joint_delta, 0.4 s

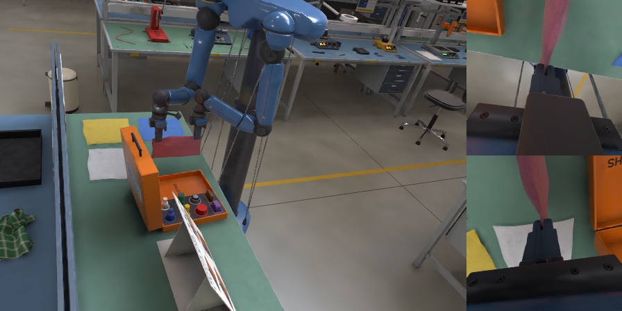R joints -24 6 104 1 -111 44, 425 -57 975, -3 1 -100, 33 94 0, 3. L joints -52 -13 123 1 -112 33, 239 7 974, -2 1 -100, -33 -94 -1, 2. Torso joints 820. Base. Camera 1309 1183 1978, -63 -54 -56, -73 66 18

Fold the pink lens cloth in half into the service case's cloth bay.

R476535454511535515499 L556485511476501447498 B500500500
